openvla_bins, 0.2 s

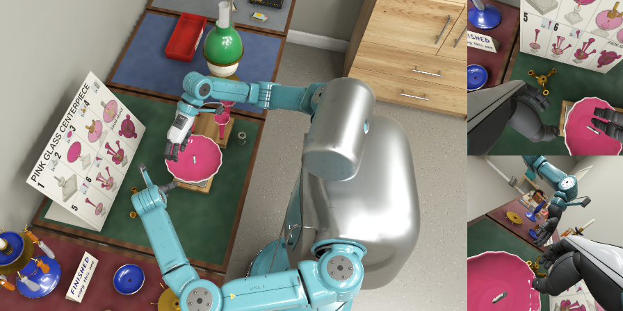R -173 -9 1335, -15 64 75, -49 61 -62, 30, tips 15 24 124, 24 69 126, 6 69 125. L -195 101 1285, 47 -30 83, 64 -54 -55, 41, tips 15 -19 125, 24 -74 126, 6 -75 125. Base. Camera 1308, 4 -53 -85

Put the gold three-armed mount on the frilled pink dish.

102 155 129 138 134 121 80 128 128 128 128 128 128 128 128 128 130 134 115 136 115 152 107 128 128 128 128 128 128 128 128 128 128 128 128
